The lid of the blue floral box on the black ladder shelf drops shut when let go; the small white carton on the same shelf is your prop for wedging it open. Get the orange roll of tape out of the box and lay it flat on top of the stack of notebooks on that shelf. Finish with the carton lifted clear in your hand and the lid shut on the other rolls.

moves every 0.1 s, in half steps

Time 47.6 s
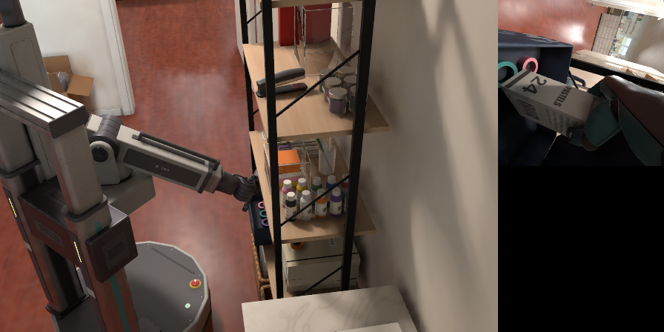C535 R508812659581547534461500592045t517519622i521580624m504578623r488578620l472580607e458774616

R495484490502496494500i500492500
R488478478500492488500
R482474465502486485500t498529490r500499500
R481470455503482481500
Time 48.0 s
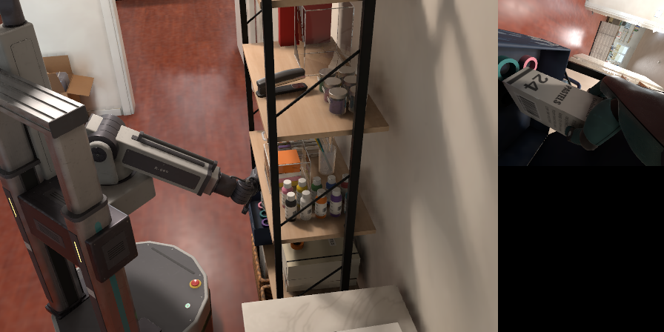C535 R505807653582539541454502589044t518519622i521579624m504578623r488578620l472580607e456772611

R483470456501482484500
R486472463499482490500r500497499
R492484479
Rt498528490r500495499
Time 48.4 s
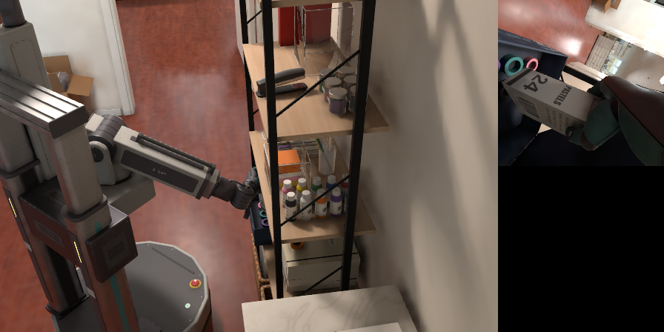C535 R502802647580534549446506584044t517519622i521579624m504578623r488578619l472580607e456770603

R502500501500500500500
hold
R499498497
R497492482499496497500
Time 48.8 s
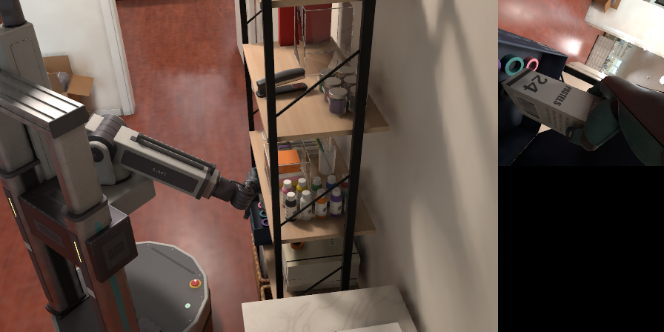C535 R502802646580534550446506584045t517519622i521579624m504578623r488578619l472580607e456770603

R495486466498490496500
R492482460495490497500
R491482461495492497500
R491482461495492497500t497528491
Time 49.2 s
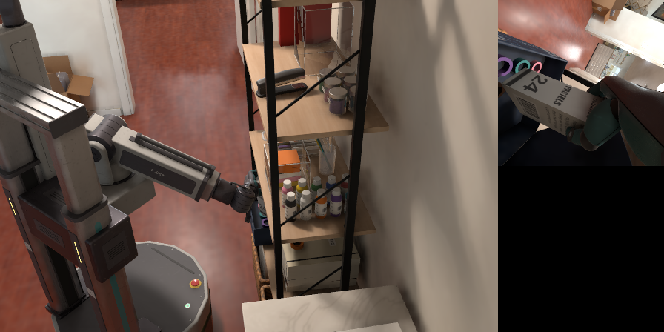C535 R500798637577533554440510579045t517519622i521579624m504578623r488578619l472580607e457766596

R492482464495492497500
R492482464494492498500
R491480466494494501500
R491480466493494503500
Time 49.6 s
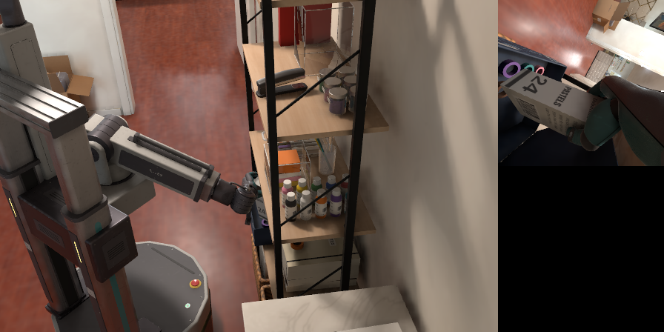C535 R498794630574536557436513576045t516519622i521579624m504578623r488578619l472580607e457762589

R490478467494494506500
R488480471495496511500
R485484476498498518500
R480492483498502525500
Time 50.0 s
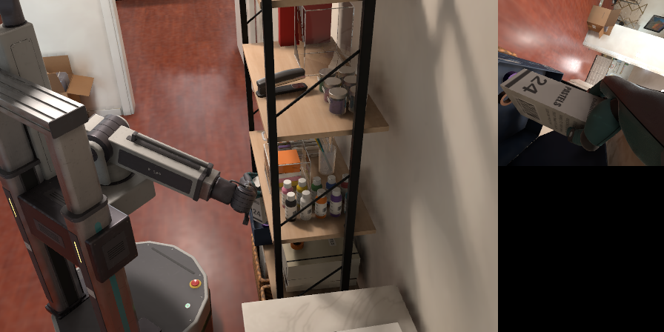C535 R495791623569544557433509574045t516519622i521579624m504578623r488578619l472580607e457757584

R477496488500504531500
R474492488499502535500
R473486490500502538500
R473482490498502537500
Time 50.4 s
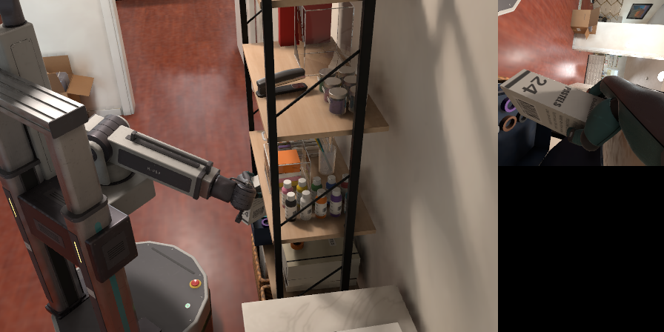C535 R488790621556561556435492575045t515519622i521579624m504578623r488578619l472580607e458753582

R473482487496500536500
R470500483496496528500
R470522483496496521500
R476538489
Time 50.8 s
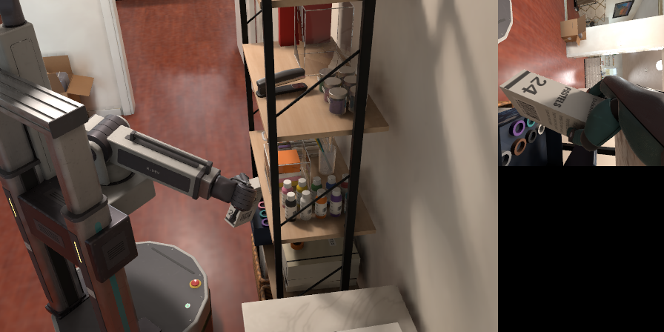C535 R482792617543572554436482575045t515519622i521579624m504578623r488578619l472580607e458752580

R479550496498498503500
R479562499
R479568499499500497500
R478568500
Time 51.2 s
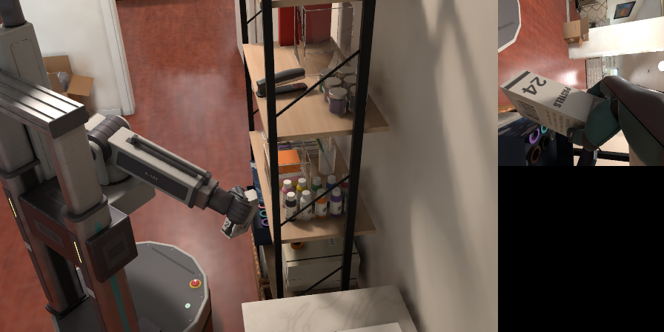C535 R477806617544571555435483574045t515519622i521579624m504578623r488578619l472580607e455762579

R478566500499500497500
R479564499500500496500
R482560498500500496500
R484552499499500497500
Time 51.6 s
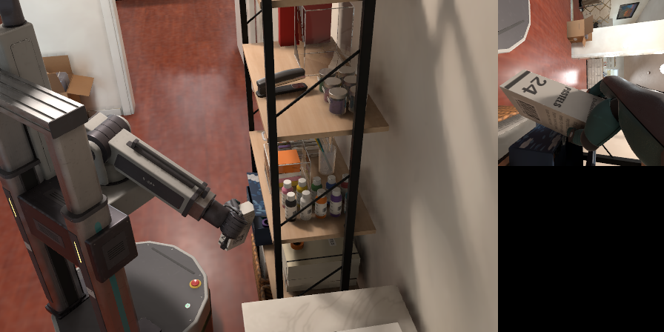C535 R473820616546570555435484574045t515519622i521579624m504578623r488578619l472580607e451774579

R487542499
R488536500498500499500
R490528501
R491522499498500499500
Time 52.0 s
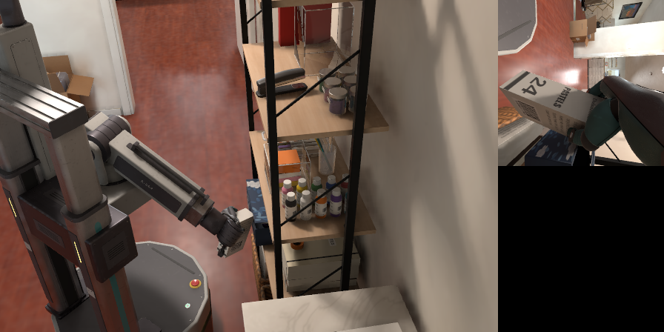C535 R471827616547569555435485574045t514519622i521579624m504578623r488578619l472580607e449781579

R493516500
R494512501
R494510501
R496510500
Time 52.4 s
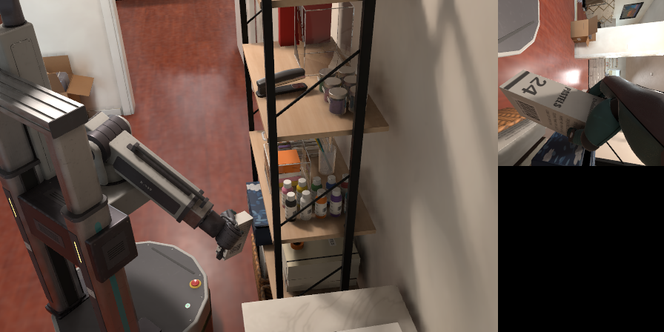C535 R469830616547569555435485574045t514519622i521579624m504578623r488578619l472580607e447784579

R496510500t500529490i500493500r501495500
R497510501
R497510501
R496512500
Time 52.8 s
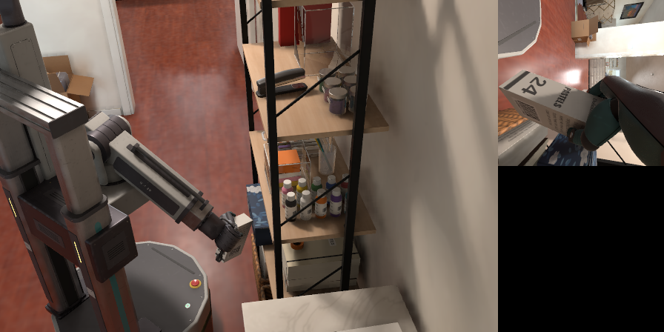C535 R469833616547569555435485574045t514519622i521579624m504578623r488578620l472580607e447786579

R491510499
R475502494500498496500
R463488484502498489500
R470462465503498488500
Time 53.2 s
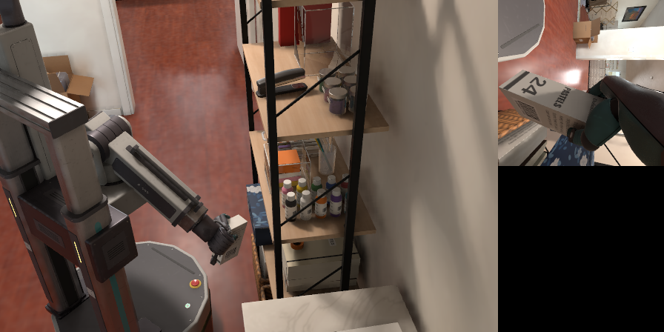C535 R463832613550566556434488574045t514519622i521579624m504578623r488578620l472580607e442786577

R488438448503498488500t501529491
R506426442502498489500
R516426441500498488500
R522424443501500487500
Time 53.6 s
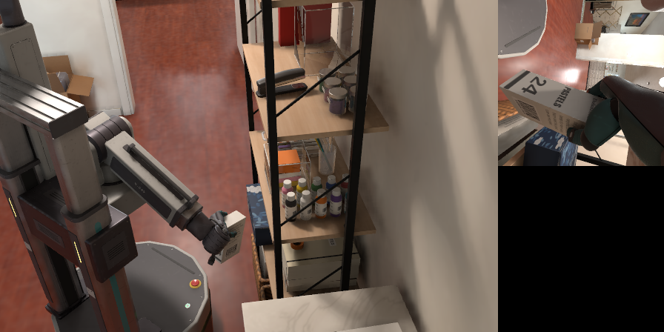C535 R464817601555561557432493573045t515519622i521579624m504578623r488578620l472580607e440775567

R524422444501502487500
R524422444500504486500
R523426446500504486500
R518438457501504487500
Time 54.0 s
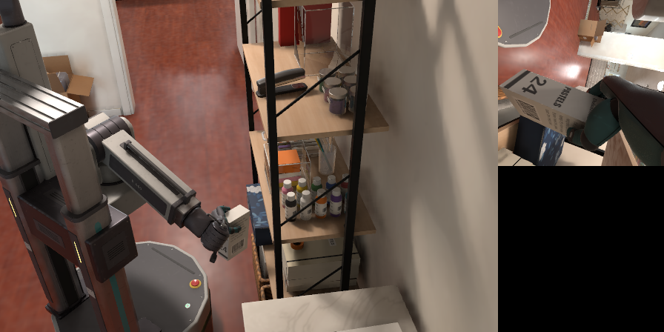C535 R469801589562555556433499574045t515519622i521579624m504578623r488578620l472580607e441763558

R516452467501502491500
R510474485499502494500
R503490495
R500498500501500498500
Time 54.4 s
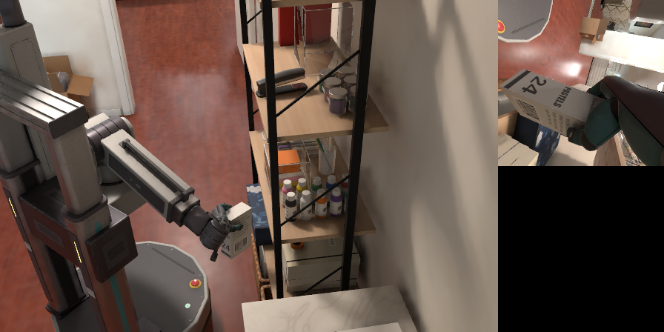C535 R471796586564553556434502575045t515519622i521579624m504578623r488578620l472580607e441758554

hold
hold
hold
Rt501529490r499495500
hold
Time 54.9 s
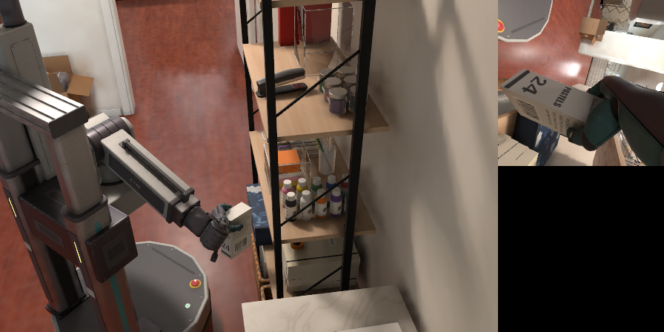C535 R471796586564552556433502574045t516519622i521579624m504578623r488578620l472580607e441759554

hold
Rr500498500
hold
hold
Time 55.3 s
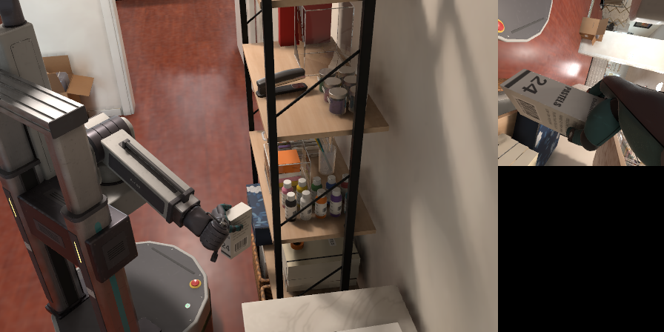C535 R471796586564552556433502574045t516519622i521579624m504578623r487578620l472580607e441759554

hold
hold
hold
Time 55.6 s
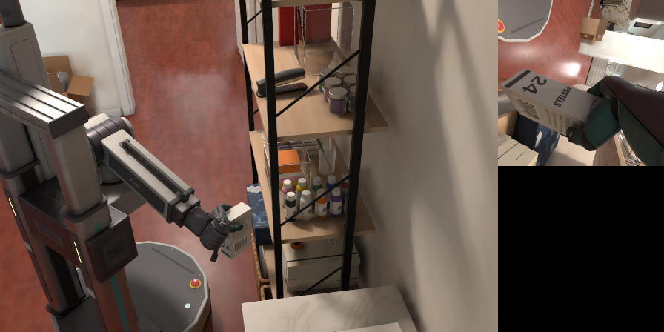C535 R471796586564552556433502574045t516519622i521579624m504578623r487578620l472580607e441759554

hold
hold
hold
hold
hold
hold
hold
hold
hold
hold
hold
hold
hold
hold
hold
hold
Rt499528491r501497499
hold
hold
Ri500494500r500495500
hold
hold
Rr500497499
hold
hold
Rr500495500
hold
hold
hold
Rr501497500
hold
hold
Rr500495499
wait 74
Rt500528491i499493500m500491499
hold
hold
hold
hold
hold
hold
hold
hold
hold
hold
hold
hold
hold
hold
hold
hold
hold
hold
hold
hold
hold
hold
hold
hold
hold
Rt499528491i500493500m501490498r500496500
done
